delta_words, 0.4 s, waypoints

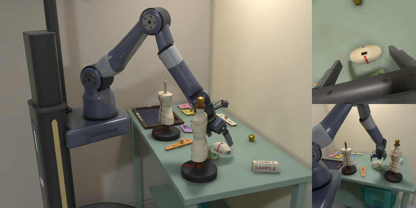R 249 578 1284, 43 85 31, 59 0 -81, 109. Base. Camera 638, -1 31 95, 100 2 0

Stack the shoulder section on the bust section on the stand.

R right 12 down 44 away 9 B500500500
